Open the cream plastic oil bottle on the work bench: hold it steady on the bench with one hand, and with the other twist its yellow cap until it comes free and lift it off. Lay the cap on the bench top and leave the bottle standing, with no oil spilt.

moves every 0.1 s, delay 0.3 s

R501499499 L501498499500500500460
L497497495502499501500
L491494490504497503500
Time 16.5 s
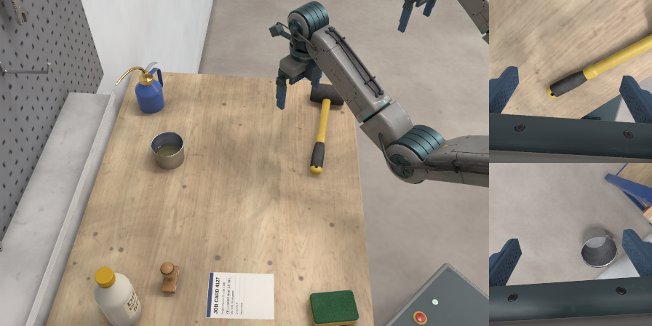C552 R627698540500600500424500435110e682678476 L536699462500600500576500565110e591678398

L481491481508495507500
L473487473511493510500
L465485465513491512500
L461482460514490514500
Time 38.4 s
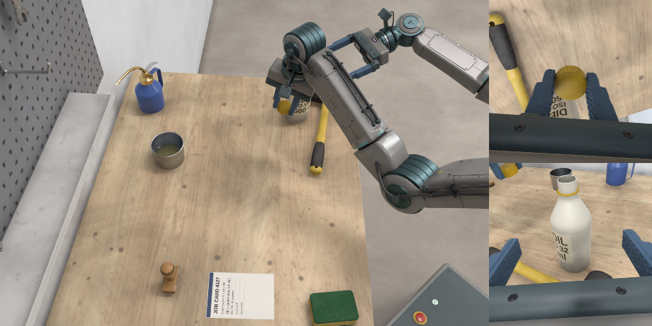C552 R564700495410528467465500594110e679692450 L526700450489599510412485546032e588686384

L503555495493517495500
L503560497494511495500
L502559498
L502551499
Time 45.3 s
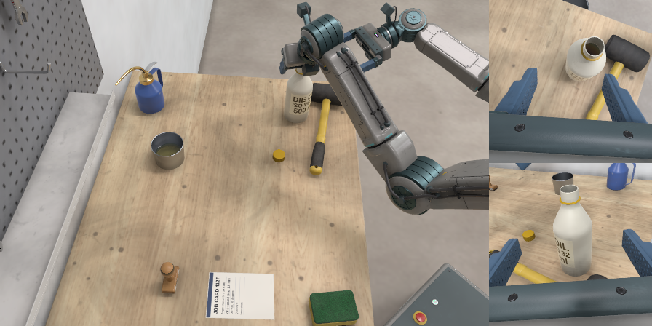C552 R565697495410528466465500594110e679692451 L535685472490584554598500519070e593687387

L503501503
hold
hold
hold
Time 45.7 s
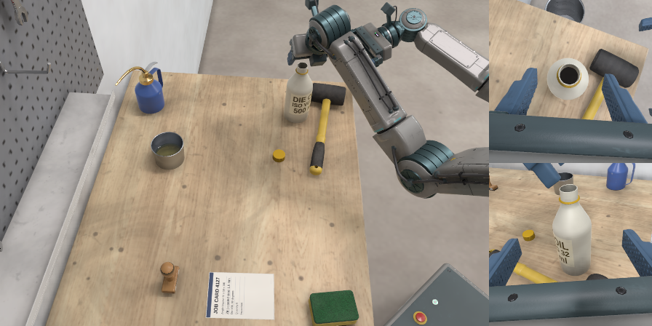C552 R565697495410527466465500594110e679692450 L541688484490584553598500519070e598686394

L500508502500500500486
L499517505
L499523508
L499521508
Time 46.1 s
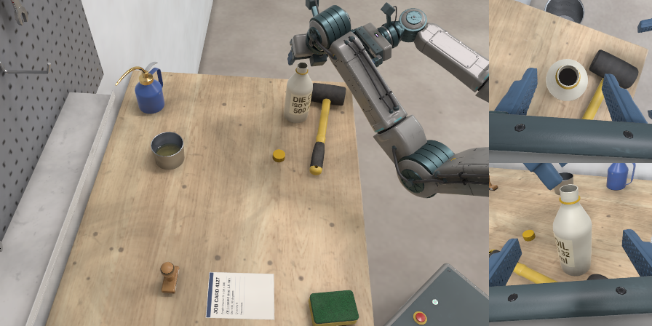C552 R565697495410528466465500594110e679692451 L541688485490584554598500519070e598686394

L499513505
hold
hold
hold
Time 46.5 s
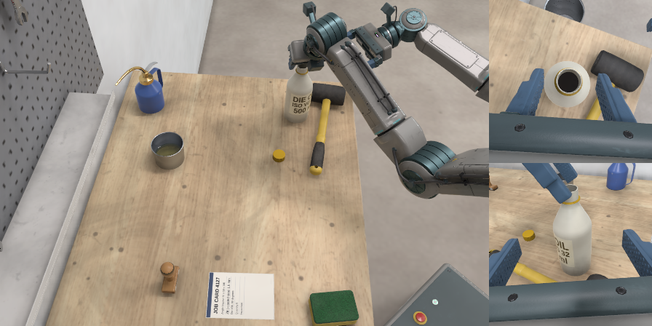C552 R565697495410528466465500594110e679692451 L541695487490584553598500519056e599686394

hold
hold
hold
L501499500500500500460
L501499500500500500460
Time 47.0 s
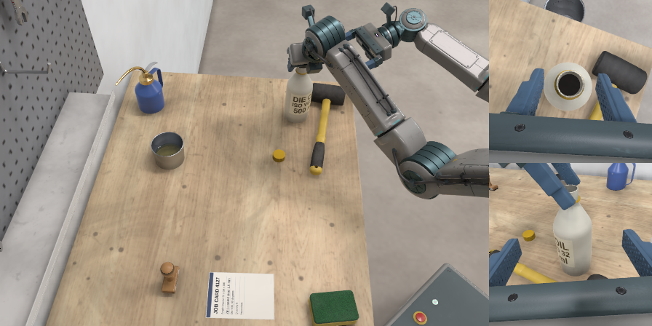C552 R565697495410528466465500594110e679692451 L540697488490584554598500519056e600686394

L502498499500500500460
L502498499
L501498499500500500460
L501499499500500500473
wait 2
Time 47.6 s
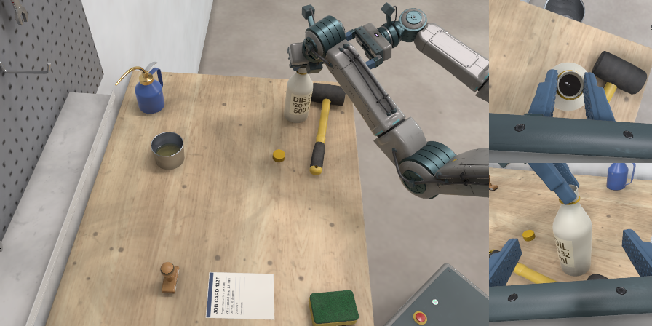C552 R565697495410528466465500594110e679692451 L540697488490584553598500519027e600686394

L501493499
L501482499
L497467495500499500500
L492452488501497501500
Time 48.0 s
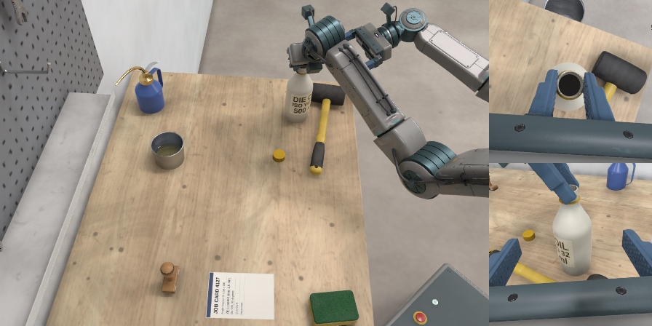C552 R565697495410528466465500594110e679692451 L540697488490584554598500519027e599686394

L485447476501494501500
L477447465501491501500
L469455456501488500500
L463464449501486500500
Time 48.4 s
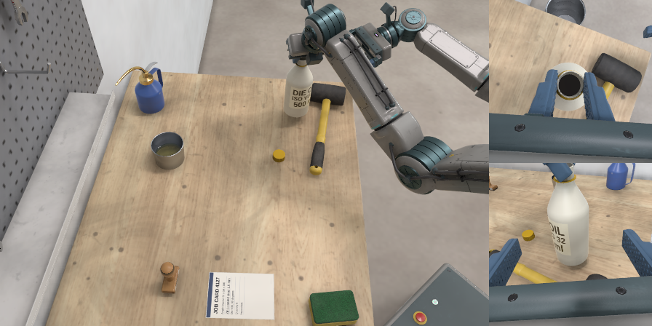C552 R565698495410528466465500594110e679692451 L538687486489584553598500521027e597684395

L460475444500484501500
L458485442500483501500
L458492441500483501500
L458495440500483500500
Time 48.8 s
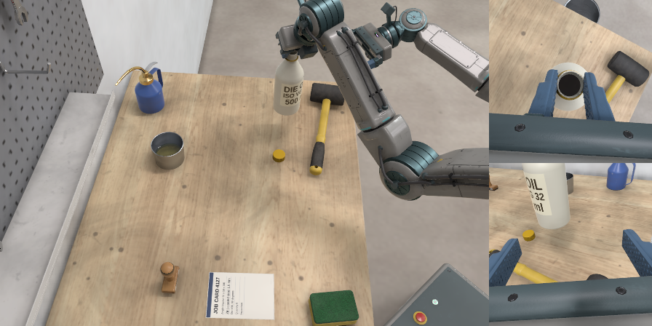C552 R565697495410528466465500594110e679692450 L528673471482584551594499534027e588681390

L459497440500483501500
L459497440500483501500
L459497440500483501500
L458497440500483500500
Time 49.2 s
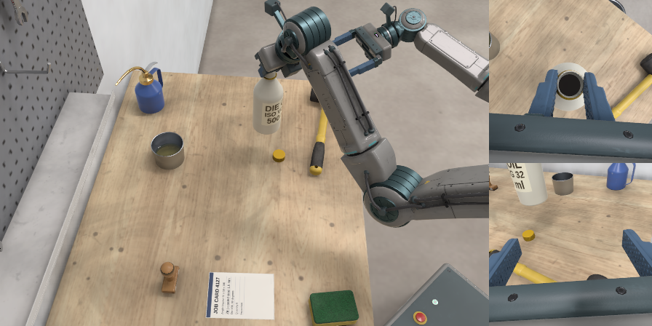C552 R565698495410528466465500594110e679692450 L514671451472584547585499552027e577682375

L459496440500483500500
L459497440499483501500
L459497440499483501500
L459497440499483501500
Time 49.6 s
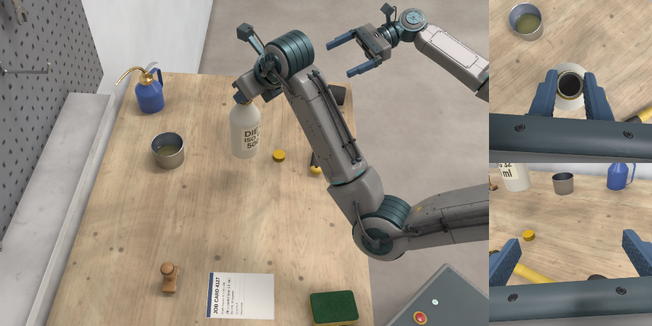C552 R565698495410528466465500594110e679692451 L500671430463584540573499568027e568681357

L459497440500483500500
L459496440500483501500
L459496440500483501500
L460496440499483501500
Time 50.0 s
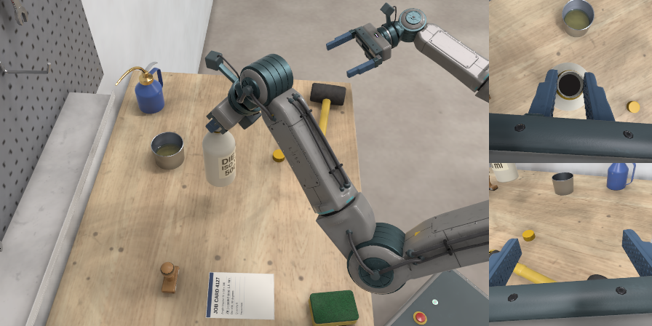C552 R565698495410528466465500594110e679692451 L487671412457584533560500580027e562676339

L460496440499483500500
L460497440500483500500
L460497440500483500500
L460496439500483501500
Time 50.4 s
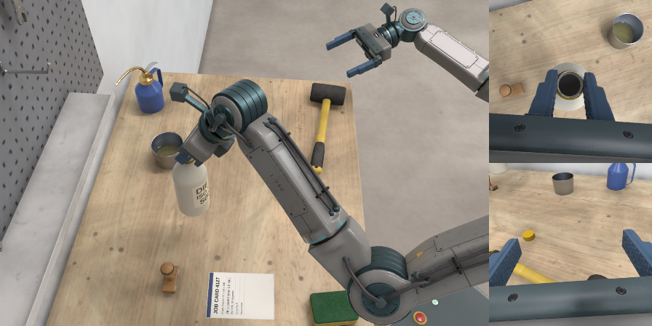C552 R565697495410528466465500594110e679692451 L471671389450584522541500591027e558669324

L460497439499483501500
L460498440500483501500
L462505442500484500500
L464514444500484500500
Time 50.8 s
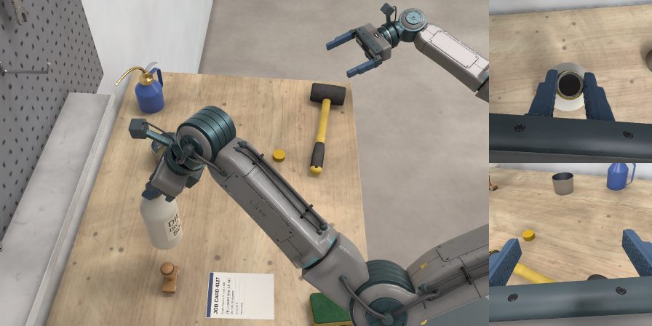C552 R565698495410528466465500594110e679692451 L457671369447584512522500597027e555662315

L468527450499486500500
L473540457499488500500
L481546469500491500500
L489546480500494500500
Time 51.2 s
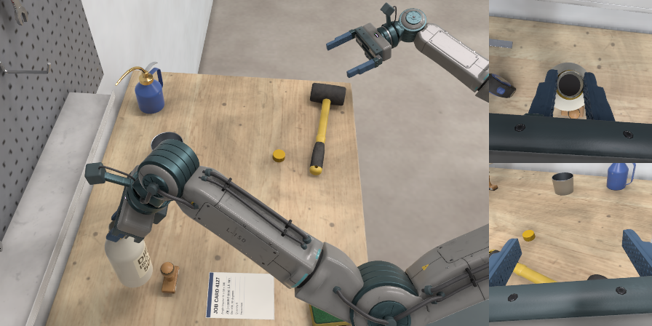C552 R565697495410528466465500594110e679692451 L445673351445584504506500600027e553656312

L496538490
L501528497
L503516500
L504506501
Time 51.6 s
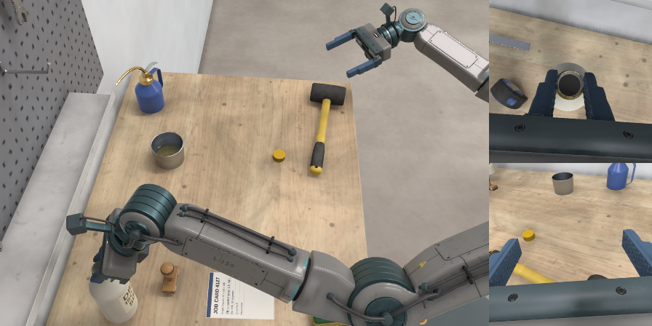C552 R564698495410528466465500594110e679692451 L436690338445584496493500600027e553657314

L503500500
hold
hold
hold
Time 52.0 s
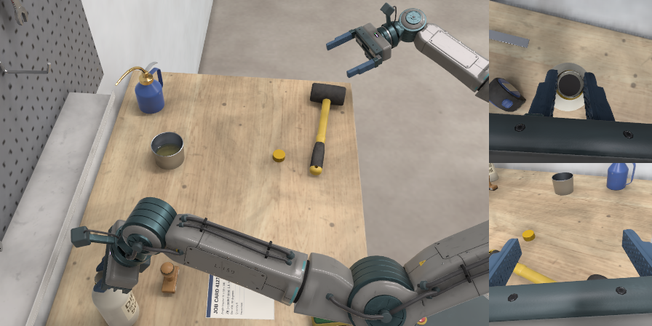C552 R565697495410528466465500594110e679692451 L436697337445584496493500600027e554659315

L502499500500500500540
L502499500500500500540
L503499500500500500540
L502499500500500500540
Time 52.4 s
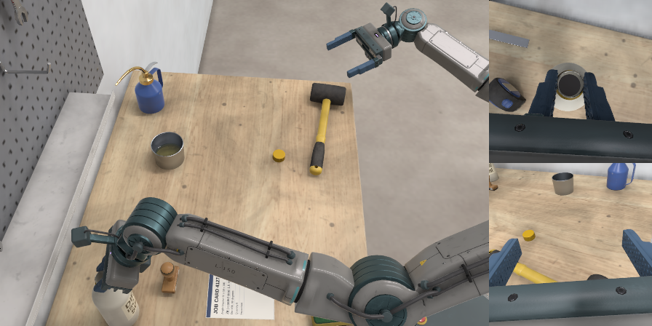C552 R565697495410528466465500594110e679692451 L436697337445584496493500600027e554659315

L502499500500500499540
L502499500500500500538
hold
hold
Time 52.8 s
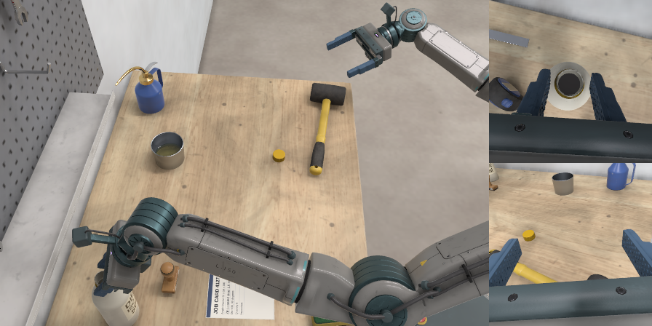C552 R565697495410528466465500594110e679692451 L436697337445584496493500600053e554659315

L502497499500500500500
hold
L502496499
L505488500
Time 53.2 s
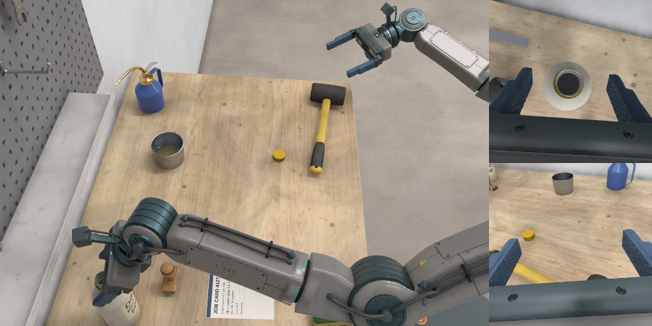C552 R565697495410528466465500594110e679692451 L436697338445584496493500600080e554659315

L508478500
L513464500
L518455500
L521450500
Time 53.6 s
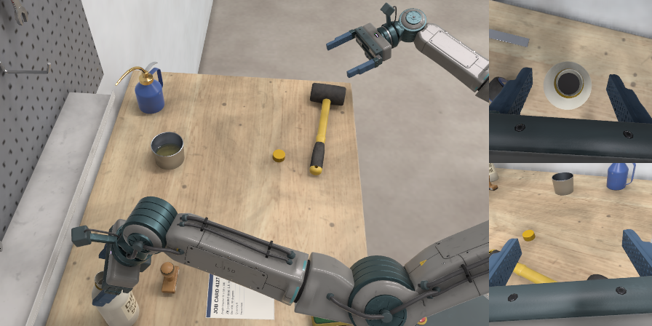C552 R565698495410528466465500594110e679692451 L436697338446584496493500600080e554659315

L521452500
L518461500
L513471501
L508483500
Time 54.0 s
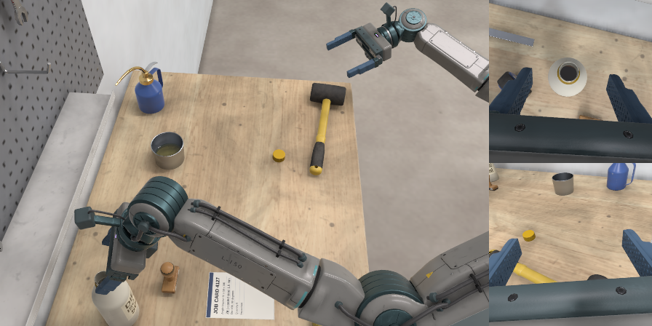C552 R565697495410528466465500594110e679692451 L442682338445584496493500600080e554656308

hold
hold
hold
hold
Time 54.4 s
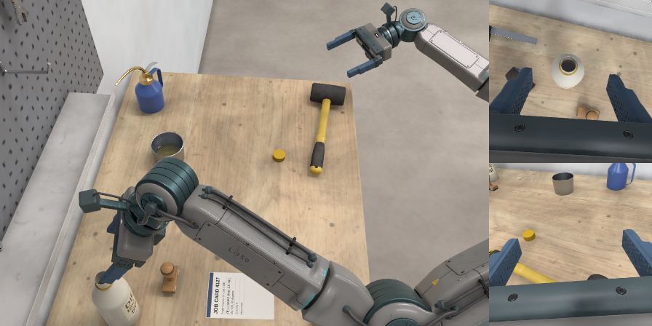C552 R565697495410528466465500594110e679692451 L446673338445584496493500600080e555653304

hold
hold
L503497500
hold
